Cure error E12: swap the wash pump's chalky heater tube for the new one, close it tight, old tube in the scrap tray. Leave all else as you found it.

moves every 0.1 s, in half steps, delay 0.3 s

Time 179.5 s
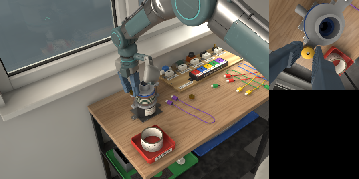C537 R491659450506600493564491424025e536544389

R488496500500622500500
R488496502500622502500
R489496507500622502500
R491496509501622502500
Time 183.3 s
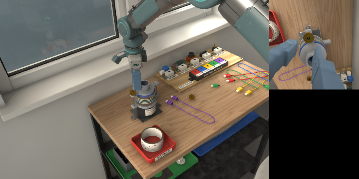C537 R497649458498600508472492596035e545532387

R612526529498380496500
R615536531499380496500
R615544530500380496500
R611556528501380496500
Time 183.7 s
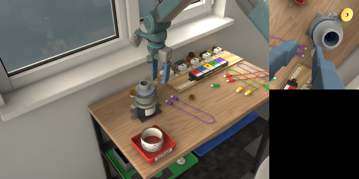C537 R518652464495600502411495545035e556532393

R603570527502380496500
R587586522501392496500
R567596518502406496500
R540588508502432497500
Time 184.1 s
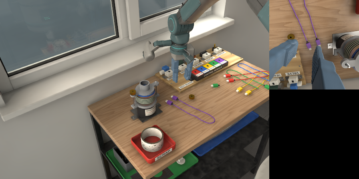C537 R542662471498600500407498463035e566538401

R518566502504456499500
R503534498502478499500
R501510497
hold
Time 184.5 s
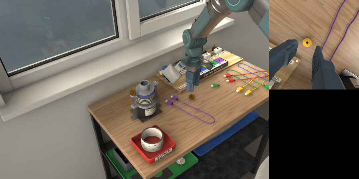C537 R554681474500600499444499417035e570550408

hold
R497502499500512500500
R496508500500524500500
R496512500500528500500
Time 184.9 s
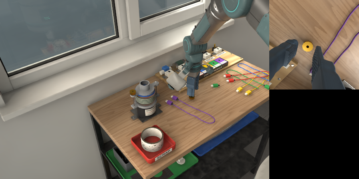C537 R554684474500600500449500414035e569552409

R496512501503526500500
R499516498503516500500
R500522497500506500500
R501524499
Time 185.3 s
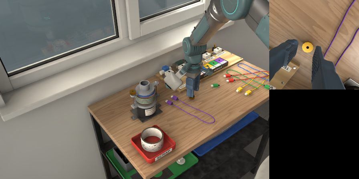C537 R553686475500600500437500423035e569554409

R500520500
R501512501
R504506502
hold
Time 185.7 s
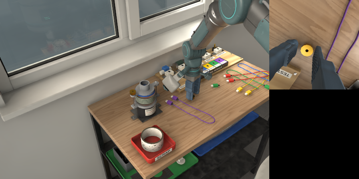C537 R553691475500600500433500426035e569558411

hold
hold
R499496499500500500465
hold
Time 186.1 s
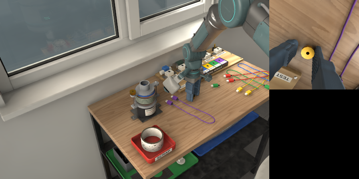C537 R554693476500600500433500426035e569559411

hold
hold
hold
hold
hold
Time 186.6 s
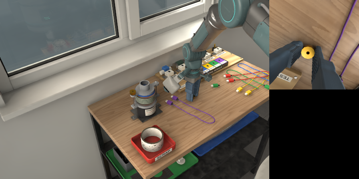C537 R554693476500600500433500426025e569559411

hold
R500488497
R500474497
R500454497
R500436497
R499412496500492500500
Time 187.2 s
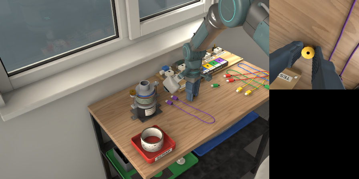C537 R554691476500600500433500426025e569558411

R493394495500476500500
R471390491500442500500
R449398487500410500500
R429412482499388498500
